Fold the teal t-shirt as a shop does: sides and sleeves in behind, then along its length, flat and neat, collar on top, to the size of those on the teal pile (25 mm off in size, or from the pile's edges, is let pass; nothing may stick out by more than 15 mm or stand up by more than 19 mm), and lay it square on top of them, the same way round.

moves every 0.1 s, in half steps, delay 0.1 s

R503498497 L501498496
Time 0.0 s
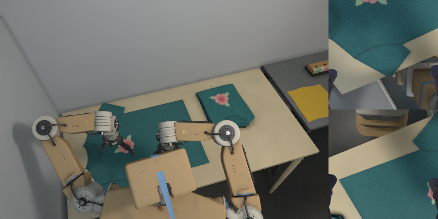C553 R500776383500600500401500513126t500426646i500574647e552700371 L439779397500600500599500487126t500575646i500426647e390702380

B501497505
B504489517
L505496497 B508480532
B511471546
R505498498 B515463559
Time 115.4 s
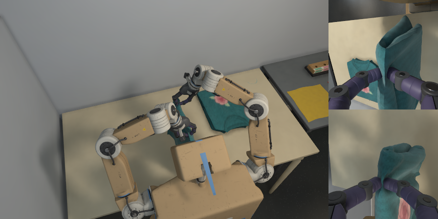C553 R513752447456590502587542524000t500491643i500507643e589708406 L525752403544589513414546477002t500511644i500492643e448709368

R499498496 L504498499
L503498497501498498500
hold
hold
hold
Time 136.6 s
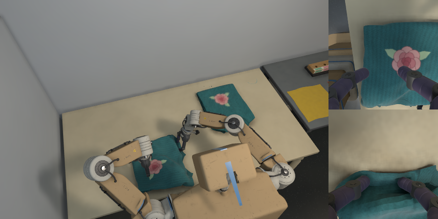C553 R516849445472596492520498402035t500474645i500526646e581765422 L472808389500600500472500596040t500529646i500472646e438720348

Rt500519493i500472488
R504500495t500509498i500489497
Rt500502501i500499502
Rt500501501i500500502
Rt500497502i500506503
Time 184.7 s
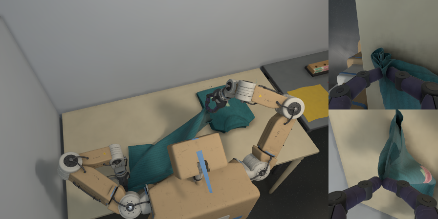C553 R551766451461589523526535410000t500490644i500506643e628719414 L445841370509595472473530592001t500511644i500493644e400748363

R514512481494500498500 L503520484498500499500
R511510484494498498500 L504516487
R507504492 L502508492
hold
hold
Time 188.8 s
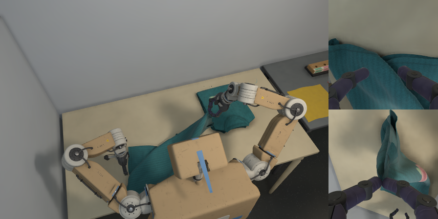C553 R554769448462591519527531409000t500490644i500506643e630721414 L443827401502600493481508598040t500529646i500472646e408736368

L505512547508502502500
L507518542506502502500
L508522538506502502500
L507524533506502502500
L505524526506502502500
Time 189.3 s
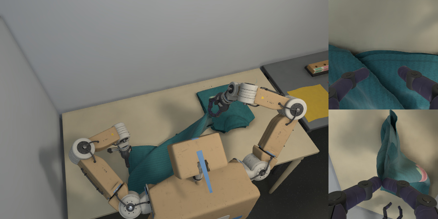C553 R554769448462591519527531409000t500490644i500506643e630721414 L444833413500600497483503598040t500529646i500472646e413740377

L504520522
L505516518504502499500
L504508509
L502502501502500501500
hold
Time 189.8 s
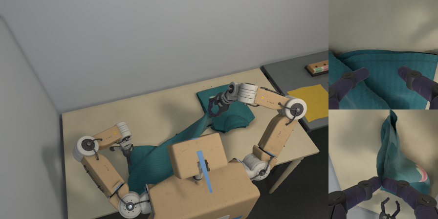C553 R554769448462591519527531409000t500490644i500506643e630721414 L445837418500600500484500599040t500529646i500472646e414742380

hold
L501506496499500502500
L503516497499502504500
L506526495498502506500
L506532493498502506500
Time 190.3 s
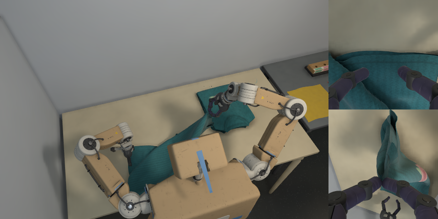C553 R554769448462591519527531409000t500490644i500506643e630721414 L445841417497600499485501599040t500529646i500472646e416744382

L506534493500502506500
L506534493500504506500
L506528493498504506500e519512520
L506520495499502504500
L503510497
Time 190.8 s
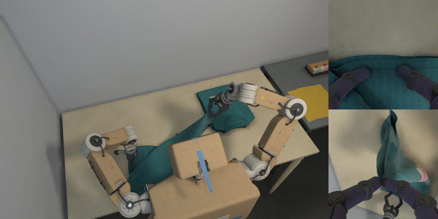C553 R554769448462591519527531409000t500490644i500506643e630721414 L447849416492600498487501599039t500528646i500472646e420748387

L501504496
Lt500496499i500506499
Lt500485496i500522493
Lt500475491i500535485
Lt500476491i500533485
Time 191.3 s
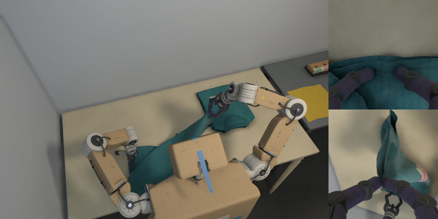C553 R554769448462591519527531409000t500490644i500506643e630721414 L447850416492600498487501599007t500514642i500491640e420749387

Lt500488497i500515495
Lt500493499i500507499
Lt500497500i500502501
Lt500505502i500492504
Lt500510503i500485505
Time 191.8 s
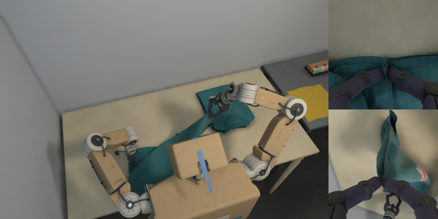C553 R554769448462591519527531409000t500490644i500506643e630721414 L447850416492600498487501599002t500512643i500493642e420749387

Lt500512504i500484505
Lt500512504i500485504
Lt500510503i500489503
Lt500509503i500491502
Lt500504502i500497501
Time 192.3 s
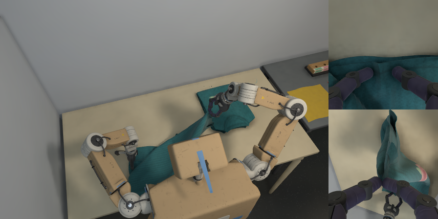C553 R554769448462591519527531409000t500490644i500506643e630721414 L447849416492600498487501599028t500522646i500477647e420748387

Lt500493498i500512496
Lt500483494i500526490
Lt500476490i500535483
Lt500484493i500523489
Lt500492498i500511497
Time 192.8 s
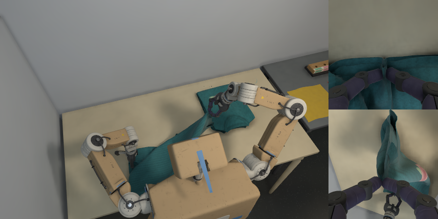C553 R554769448462591519527531409000t500490644i500506643e630721414 L447850416492600498487501599000t500510642i500493641e420749387

Lt500494499i500509498
Lt500494499i500507498
Lt500488495i500516493
Lt500488495i500515493
Lt500481490i500525485
Lt500477487i500530481
Li500531480
Lt500477487
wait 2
L499494498
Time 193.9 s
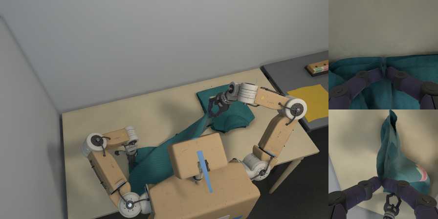C553 R554769448462591519527531409000t500490644i500506643e630721414 L447849416492600498487501599000t500510644i500493642e420749387

L497482497499498502500
L494468498
L492456498500496500500
L490450497
L490450497500496500500
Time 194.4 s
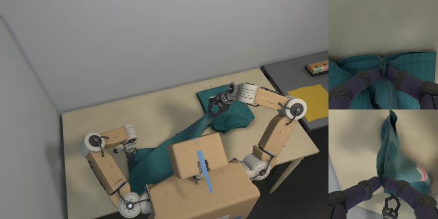C553 R554769448462591519527531409000t500490644i500506643e630721414 L445841416492600498485501599000t500510644i500493642e419743384

L492454498500494500500
L494462498
L494474498
hold
L499496498
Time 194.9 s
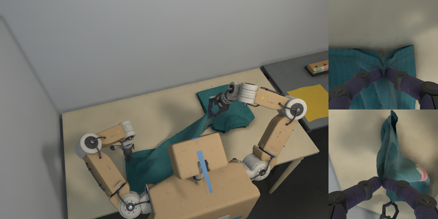C553 R554769448462591519527531409000t500490644i500506643e630721414 L444833416492600498482501598000t500510644i500493642e418739381

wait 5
L501496498
R501488496e495498511 L501488498e497502503
R501472496e491492522 L501472498e491500504
R501456498502500501500e488482526 L501458498e489494503
R501446498e487470517 L501448498e491488504
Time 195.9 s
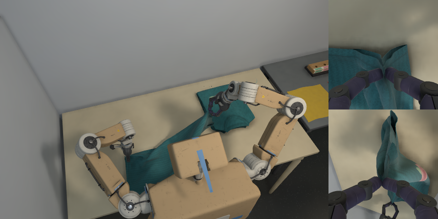C553 R554765448462590519527531409000t500490644i500506643e629719417 L444829416492600498483501598000t500510644i500493642e416738381

R499446496e488460507 L501446496e493484502
R499456496e493460502 L501456496e497482503
R501460498e496460501 L499460498e499482504
R501460498e496460501 L501460498e499478504
R501460498e495460503 L501460498e501470502
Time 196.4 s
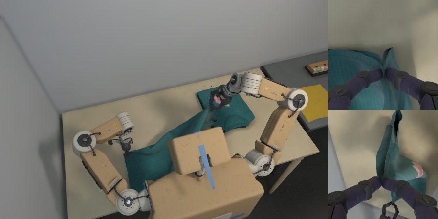C553 R554753448462590520527531409000t500490644i500506643e628708418 L444817416492600497482501598000t500510644i500493642e415732381

R501462498e497462503 L501464498e503466503
R501474498e498470506 L501474498e503472505
hold
hold
hold
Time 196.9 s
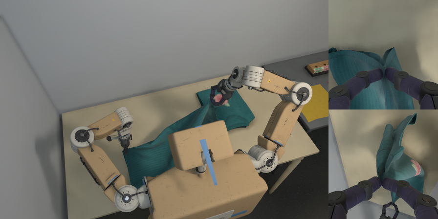C553 R554747448462590520527531409000t500490644i500506643e628702418 L444811416492600497483501598000t500510644i500493642e415727381

hold
hold
R499496496 B499501500
B490506500
B478513499
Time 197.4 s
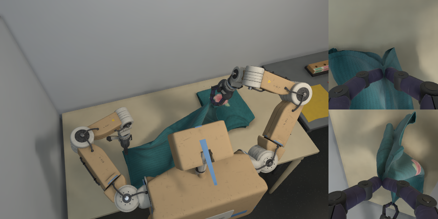C553 R554747447462590520527531409000t500490644i500506643e628702416 L444811416492600497482501598000t500510644i500493642e414727379

B471517498
B472516499
B481511499
R502502509498502499500
hold
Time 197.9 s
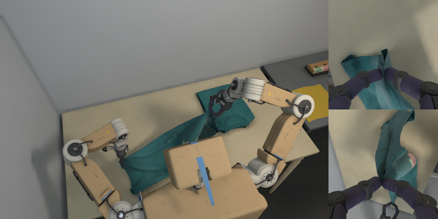C553 R551746432462590520527532409000t500490644i500506643e624702403 L440810401492600498483501599000t500510644i500493642e411727368

hold
hold
R501492488
hold
hold
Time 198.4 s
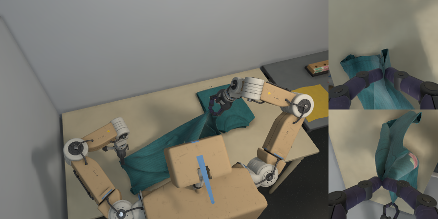C553 R551746433462590520526531409000t500490644i500506643e625702403 L441810402492600498483501599000t500510644i500493642e411727367

hold
hold
hold
R501494502502500501500 L494486500502500501500e501486496
R501492511506500502500e499494496 L486474504506498502500e501470488
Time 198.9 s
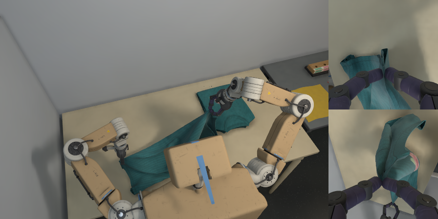C553 R551747433462590520526531409000t500490644i500506643e625702403 L440810402492600498483501599000t500510644i500493642e411726367

R499490516506500502500e498492493 L481466507508498502500e499462483
R499488516508500502500e498492493 L479464509508498502500e499462481
R498488520510500503500e498492491 L478458510508498502500e500460477
R500486523510500503500e499490489 L476454512510498503500e501458475
R499484525510500503500e497488489 L473450513512498503500e504454472
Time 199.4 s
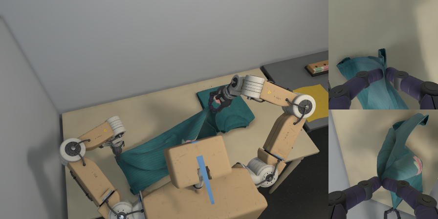C553 R551744439461588526526537411000t500490644i500506643e625699400 L435801406490599504481494598000t500510644i500493642e411715361

R499484527512500501500e497488489 L471446515512498503500t500476486e507450469
R499482531514500502500e497492495 L468440516513498504500e509452467
R499482533513500504500e498498501 L468436518513496504500
R499480533513500504500 L467434520513496504500
R501480534513502504500 L467434522515498504500
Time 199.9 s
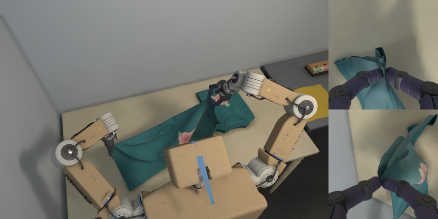C553 R550740448459584535525547415000t500490644i500506643e625697399 L426786411487598516479482596000t500510644i500493642e412704352

R498478535513502504500 L466430524515498504500
R498476535515500504500t500524486 L468428524515496504500
R498476537516500502500 L468426524517496505500
R498476535516500502500 L470426525519496506500
R496474534515500504500 L469426527523498507500
